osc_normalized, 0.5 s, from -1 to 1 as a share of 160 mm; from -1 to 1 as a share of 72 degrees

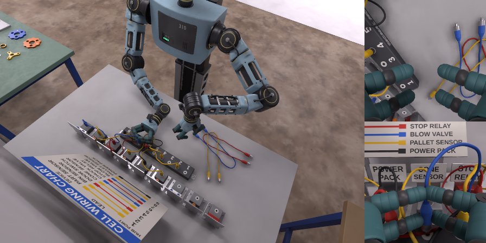R 534 58 81, 100 0 0, 0 -100 0, 0, tips 19 -5 107, 19 6 108, -19 13 110, -19 -10 105. L 397 256 155, 0 0 -100, -86 51 0, 25, tips 19 21 110, 19 -21 109, -19 -21 109, -19 20 109. Base. Camera 807 419 930, -49 -24 -84, -52 85 6

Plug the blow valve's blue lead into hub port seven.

[0.133, 0.105, -0.047, 0.000, 0.000, 0.000, 1.00, 0.000, 0.000, 0.000, 0.000, 0.000, 0.000, 0.000, 0.000, 0.000, 0.000, 0.000, 0.000, -0.005, -0.001, 0.002, 0.000, 0.000, 0.000, 0.55, 0.000, 0.000, 0.000, 0.000, 0.000, 0.000, 0.000, 0.000, 0.000, 0.000, 0.000, 0.000, 0.000, 0.000, 0.000]
